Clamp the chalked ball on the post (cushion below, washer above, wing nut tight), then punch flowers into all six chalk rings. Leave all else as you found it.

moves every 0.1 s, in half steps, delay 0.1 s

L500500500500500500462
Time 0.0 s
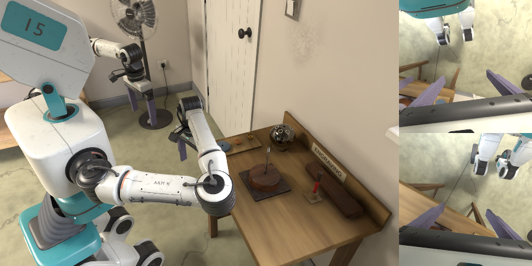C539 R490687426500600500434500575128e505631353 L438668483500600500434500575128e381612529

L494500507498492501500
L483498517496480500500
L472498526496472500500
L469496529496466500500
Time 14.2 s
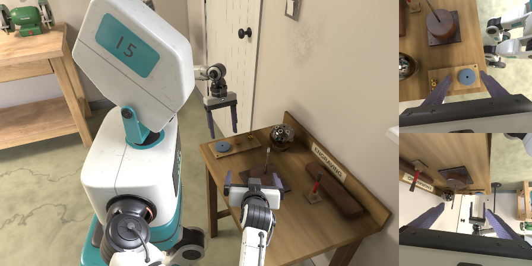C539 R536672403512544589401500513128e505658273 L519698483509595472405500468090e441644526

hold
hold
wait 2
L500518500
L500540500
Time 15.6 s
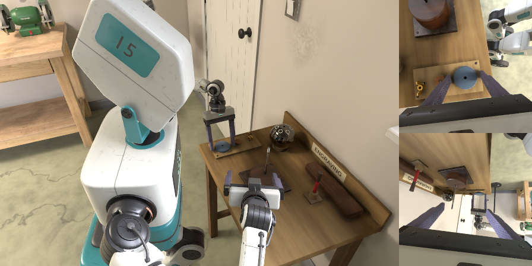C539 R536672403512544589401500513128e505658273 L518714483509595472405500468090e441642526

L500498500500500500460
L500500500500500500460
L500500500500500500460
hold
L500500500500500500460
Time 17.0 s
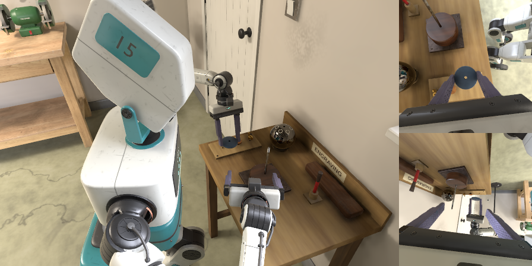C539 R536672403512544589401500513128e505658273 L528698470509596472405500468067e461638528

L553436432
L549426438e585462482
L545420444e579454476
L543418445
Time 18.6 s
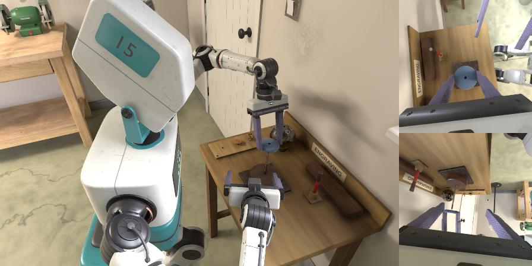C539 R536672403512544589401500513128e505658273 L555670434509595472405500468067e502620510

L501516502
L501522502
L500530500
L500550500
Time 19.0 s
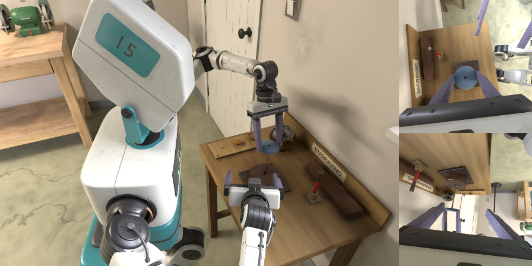C539 R536672403512544589401500513128e505658273 L556674434509595472405500468067e502622511

L500570500
L500584500
L500588500
L501582502
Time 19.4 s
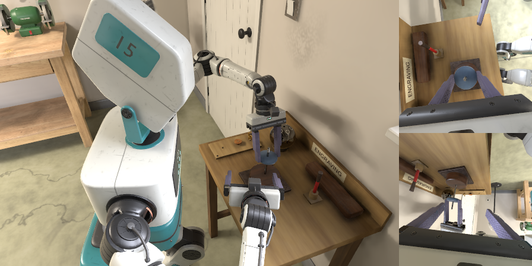C539 R536672403512544589401500513128e505658273 L556690434509596472405500468067e503628512

L500570500
L500552500e502510499
L500534500
L500514500
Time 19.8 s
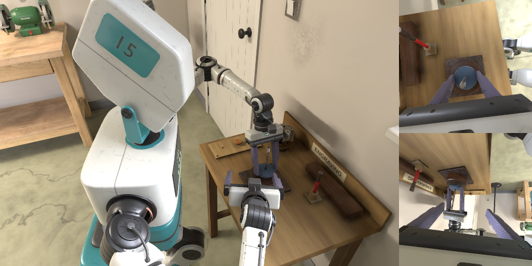C539 R536672403512544589401500513128e505659273 L556704434509595472405500468067e503632512

hold
hold
L500502500500500500513
hold
hold
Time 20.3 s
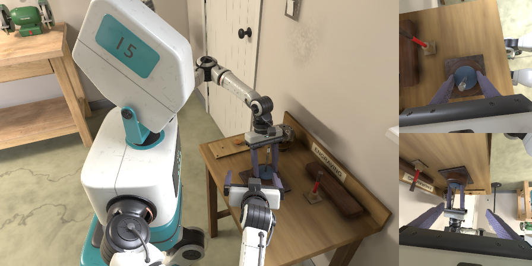C539 R536672403512544589401500513128e505659273 L556705434509595472405500468075e503632512

hold
L499496503500500500540
L495480519500500500540
L492462540500500500527
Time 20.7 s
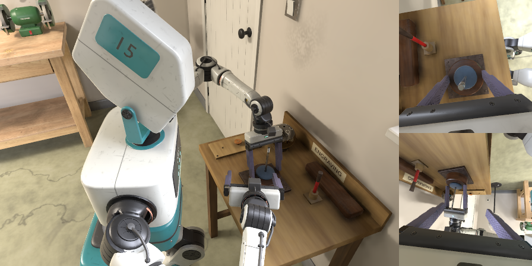C539 R536672403512544589401500513128e505659273 L555703436509596472405500468121e502632513

L492446561
L496438577
L502438587
L509442589
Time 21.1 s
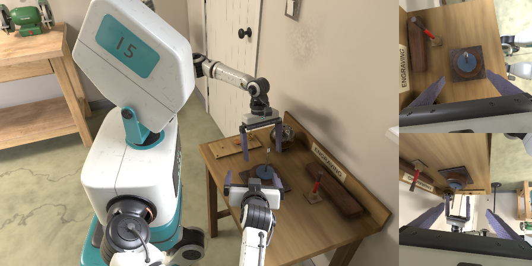C539 R536672403512543589401500513128e505659273 L554690452510595471405500468128e490631519

L523452587503506501500
L542464585503510501500
L560484577500514500500e525490488
L574502570500520500500e544486476
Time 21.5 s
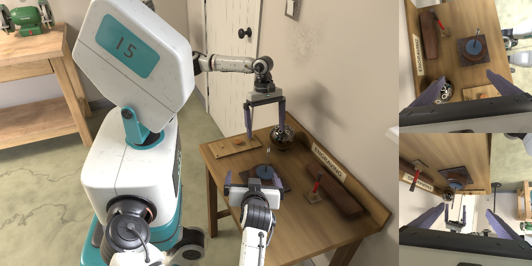C539 R536672403512544589401500513128e505658273 L563682471507595471403500475128e490629520

L582514562502522499500
L584516555502522499500
L568514542502518499500
L550512530504512499500
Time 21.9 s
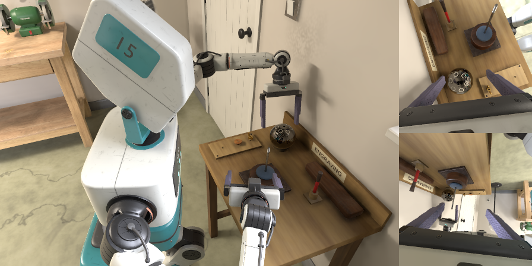C539 R536672403512544589401500513128e505659273 L580685483502595469400499491128e504628511

L527508515
hold
hold
hold
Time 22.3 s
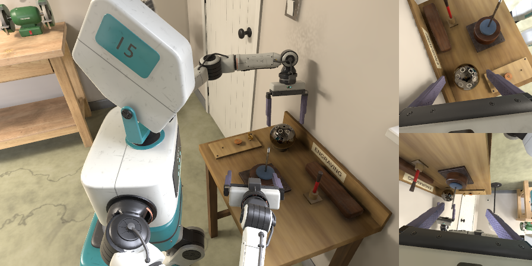C539 R536672403512544589401500513128e505659273 L583686485502596471400500493128e507629508

L502518499
L501540502
L499558503
L500566500
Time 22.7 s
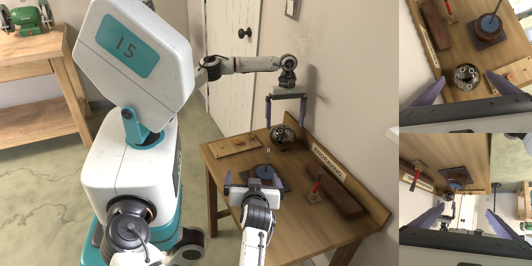C539 R536672403512544589401500513128e505659273 L583693485502596471400500493128e507632509

L500564500
L500556500
L500542500
L500530500
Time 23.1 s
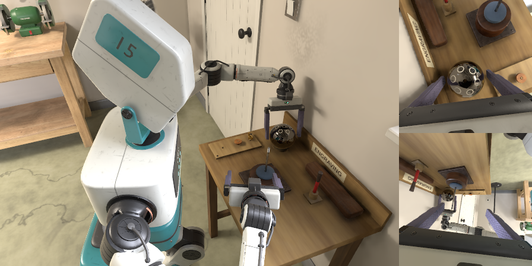C539 R536672403512544589401500513128e505659273 L583706485502596471400500493128e507636509

L500518500
L500508500
hold
hold
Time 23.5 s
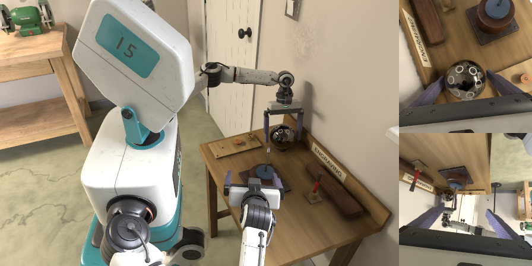C539 R536672403512544589401500513128e505659273 L583708485502596471400500493128e507637509

L500500500500500500460
L500500500500500500460
L500500500500500500460
hold
L500500500500500500460
L500500500500500500490
L500486500500500500490
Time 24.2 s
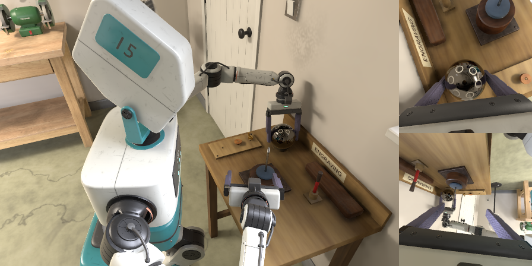C539 R536672403512544589401500513128e505659273 L583708485502596471400500493109e507637509

L499460498500500500490
L492434480499494498500
L477422453499482498500
L465426432500474500500e466470524
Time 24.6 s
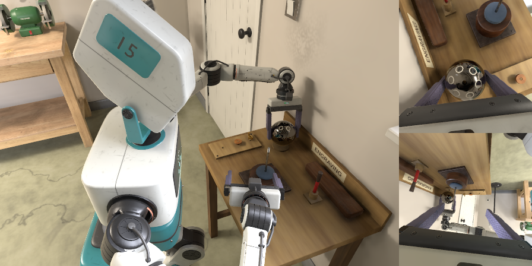C539 R536672403512544589401500513128e505659273 L582700482503596471401500489110e504634512

L461432423498472501500e469470519
L461432423497470499500e475474514
L463426428498472501500e483474507
L468414435498474501500e493468498
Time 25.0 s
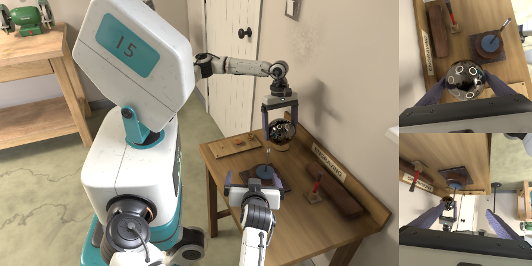C539 R536672403512544589401500513128e505658273 L573685465510596473405501467109e498627515

L471410443498474501500e498466494
L473408446498476501500e501464491
L470410445498478501500e504462488
L466434434500482500500e509466484
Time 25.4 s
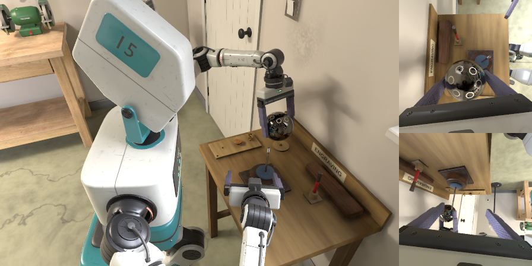C539 R536672403512544589401500513128e505658273 L567667453515596475413500450109e498620513

L458470420500490500500e513476484
L457498422e514486486
L466506440e514490486
L480506465e506494493
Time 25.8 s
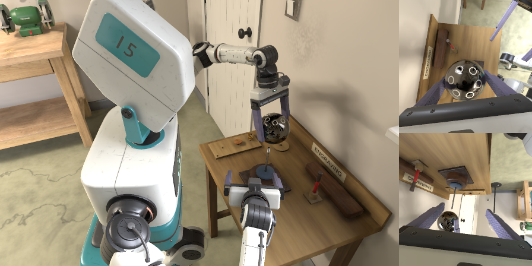C539 R536672403512544589401500513128e505658273 L558662437516596476417500444109e501616509

L492500486
hold
hold
hold
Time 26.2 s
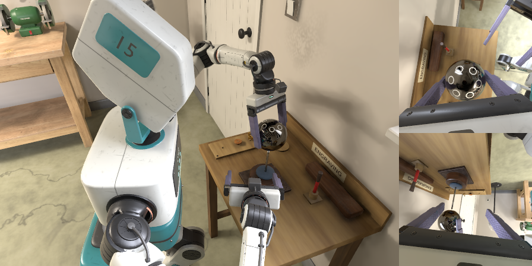C539 R536672403512544589401500513128e505658273 L556663434516596476417500444109e502615509

L500504500
L502516499
L500528500
L500538500
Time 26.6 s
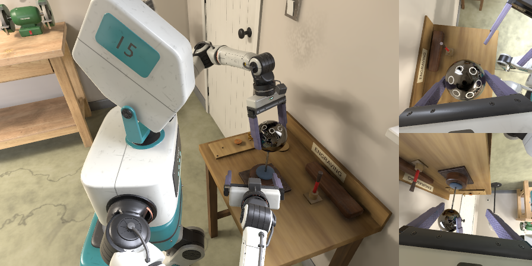C539 R536672403512544589401500513128e505658273 L556666434516596476417500444110e502617509

L500562500
L500584500
L500588500
L500580500e500526506
